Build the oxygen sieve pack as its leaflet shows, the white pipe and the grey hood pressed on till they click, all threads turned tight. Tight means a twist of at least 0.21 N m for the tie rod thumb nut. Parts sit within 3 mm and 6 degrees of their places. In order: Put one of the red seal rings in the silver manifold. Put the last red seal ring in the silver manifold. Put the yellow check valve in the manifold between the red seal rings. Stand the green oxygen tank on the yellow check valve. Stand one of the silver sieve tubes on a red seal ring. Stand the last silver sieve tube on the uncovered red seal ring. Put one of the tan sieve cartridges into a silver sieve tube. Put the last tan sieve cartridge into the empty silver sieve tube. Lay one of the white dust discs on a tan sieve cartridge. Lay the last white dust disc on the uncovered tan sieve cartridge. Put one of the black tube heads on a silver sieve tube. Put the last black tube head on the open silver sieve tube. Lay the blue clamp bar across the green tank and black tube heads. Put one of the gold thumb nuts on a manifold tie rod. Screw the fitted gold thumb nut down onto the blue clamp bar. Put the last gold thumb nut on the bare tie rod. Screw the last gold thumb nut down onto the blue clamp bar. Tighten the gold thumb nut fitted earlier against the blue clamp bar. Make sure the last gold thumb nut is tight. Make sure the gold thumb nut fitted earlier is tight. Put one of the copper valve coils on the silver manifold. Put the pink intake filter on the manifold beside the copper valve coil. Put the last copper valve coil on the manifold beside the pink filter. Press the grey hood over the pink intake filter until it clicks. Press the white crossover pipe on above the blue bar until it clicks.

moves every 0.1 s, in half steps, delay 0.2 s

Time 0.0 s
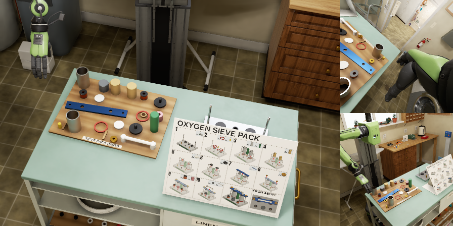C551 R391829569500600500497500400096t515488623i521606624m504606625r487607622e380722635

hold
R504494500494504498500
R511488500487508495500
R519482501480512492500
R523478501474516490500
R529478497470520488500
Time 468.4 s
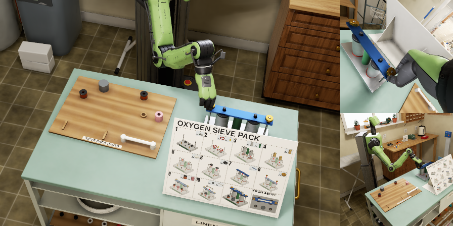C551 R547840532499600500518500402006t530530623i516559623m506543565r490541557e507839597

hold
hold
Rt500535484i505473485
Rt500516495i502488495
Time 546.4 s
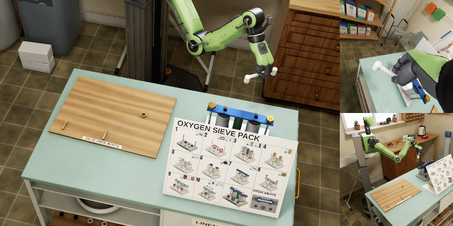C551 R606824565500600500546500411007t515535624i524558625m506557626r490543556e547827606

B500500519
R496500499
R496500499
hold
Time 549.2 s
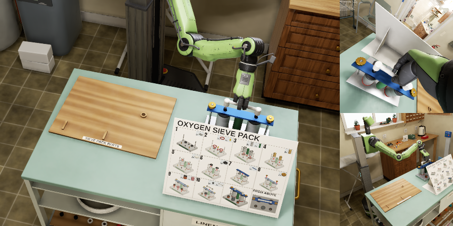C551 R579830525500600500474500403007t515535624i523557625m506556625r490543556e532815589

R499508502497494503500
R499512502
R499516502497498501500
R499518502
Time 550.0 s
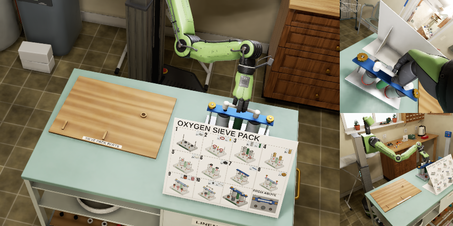C551 R579835525498600497478496403007t515534624i523557625m505556625r490543556e529818590

hold
Rt500519494i499492497m500491496
Rt502530487i498487494m500486492r500500501
R499500502t503534484i498484493m499483491
hold
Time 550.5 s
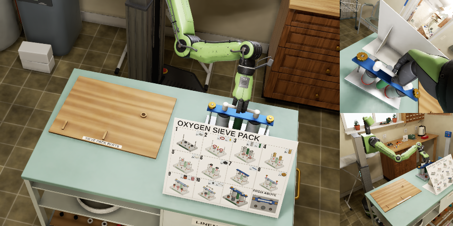C551 R579835525498600497478496403007t515535624i523557625m506556625r490543556e529818590

Rr500500499
Rt502534483
hold
R504500501
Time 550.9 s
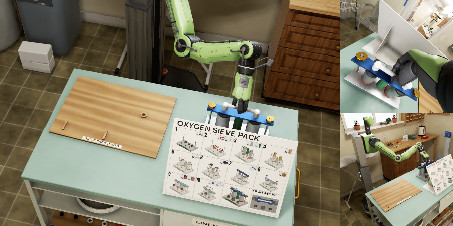C551 R578835525498600497478496403006t516535624i525556624m510556625r490543556e529818590

R503502503
R503506503
R503510503
R503514503
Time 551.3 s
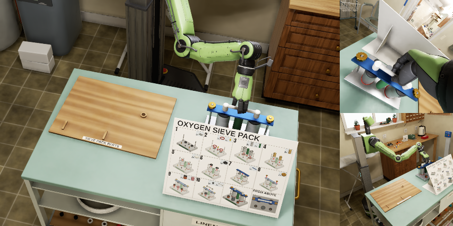C551 R578835525498600497478496403006t516536624i526557625m510556625r490543556e529819590

R503516503
R503520503t503533484i495484493m495482490
R503526503
R501530503
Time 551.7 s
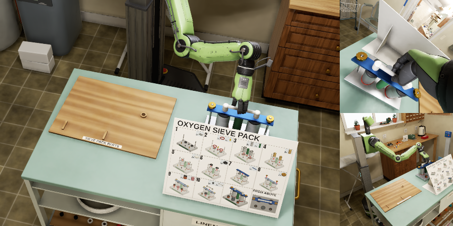C551 R578836525498600496478496403006t516536624i526557625m510557625r490543556e529819590

R501534503t504534483i496484493m497483491
R501538503
R501540503
R504546501
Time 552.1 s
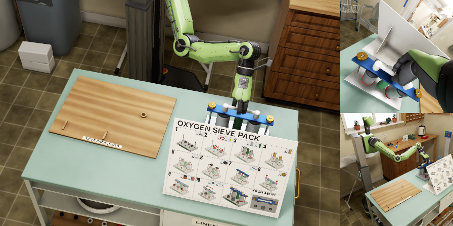C551 R578836525499600495478495403006t516537624i524558625m510557625r490543556e528819590

R502550501
R503506493502500501500
hold
hold
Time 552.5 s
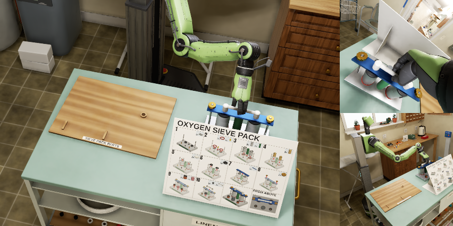C551 R578836525499600494478494403006t516537623i525558625m510557624r490543556e528819590

R503508499i497487494m496485493
hold
hold
R501502496
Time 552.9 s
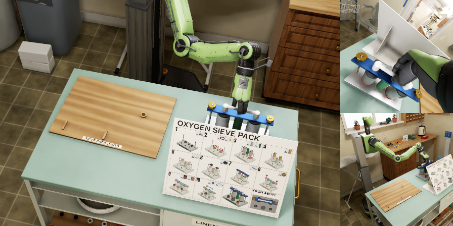C551 R579836525499600495477495403006t515536624i524557624m510556625r490543556e529819590

hold
Rt505536482i497486494m495484492
hold
R501504498
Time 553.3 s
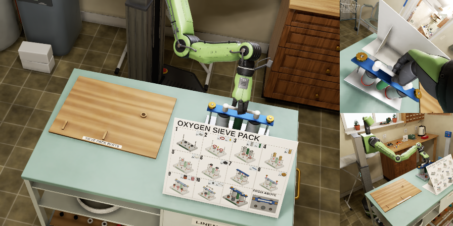C551 R579836525499600495478495403006t515536624i524557624m506556625r490543556e529819590

Rt506535482m504483491
hold
R501500498
hold
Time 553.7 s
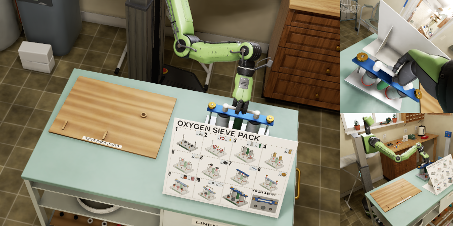C551 R579836525499600495478495403006t515536624i524557625m505556625r490543556e529819590

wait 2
Rt502524490i498490496m499489494
Rt500506498i499498499m500497499
Rt500499500i500501500m500501500
Rt500498500i500502500m500502500
Rt500498500i500504500m500504500
Rt501496500i500506500m500506500r500500501
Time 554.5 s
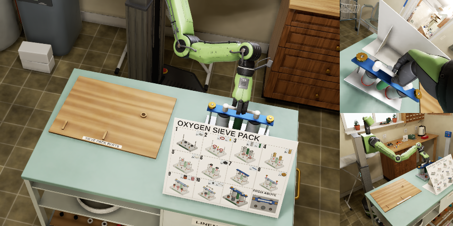C551 R579836525499600495478495403011t515533624i524558625m506558625r490543556e529819590

Rt501487500i500514501m500514500r500498505
Rt500480500i500521501m500520500r500499505
R499500502t500481500i500520500m500520500r500499505
Ri500512500r500499505
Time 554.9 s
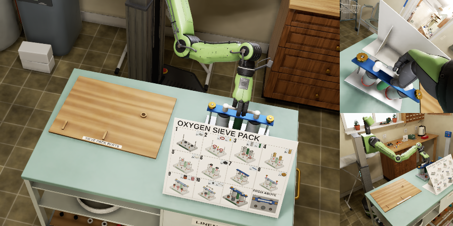C551 R579836524499600495478495403038t515520624i524573626m506572625r490542560e529819590

Rr500499505
hold
hold
hold
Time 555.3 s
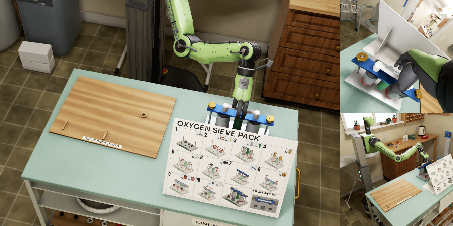C551 R579836525499600495478495403062t515508624i524585626m506585625r490541566e529819590

R500492500
R501472498500498500500
R501444496500496500500
R501414496500494500500
R500398500500490500500
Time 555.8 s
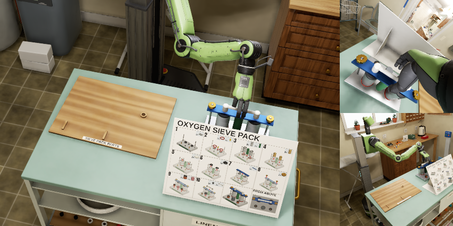C551 R579830524499600495479495402062t515508624i524585626m506585625r490541566e530816589

R499404502500490500500
R499428502500490500500
R500462500
hold
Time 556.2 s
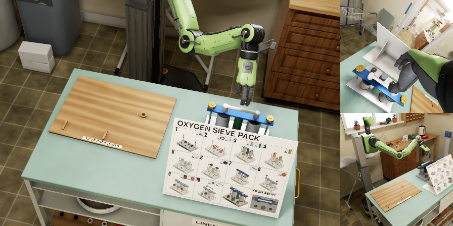C551 R579811524499600495486495401062t515508624i524585626m506585625r490541566e534808586

hold
R500500500
hold
hold
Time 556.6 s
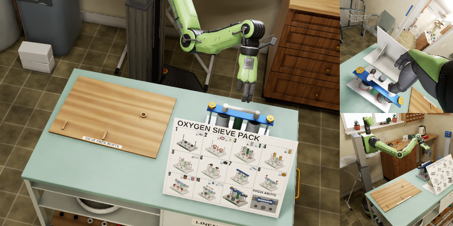C551 R579810524499600495487495401062t515508624i524585626m506585625r490541566e534807585

hold
hold
hold
hold
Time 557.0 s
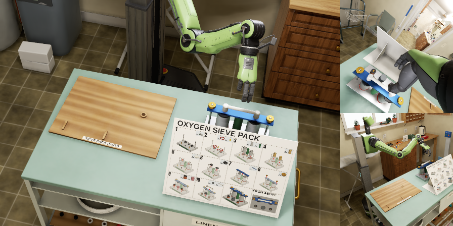C551 R579810524499600495487495401062t515508624i524585626m506585625r490541566e534807585

hold
hold
hold
hold
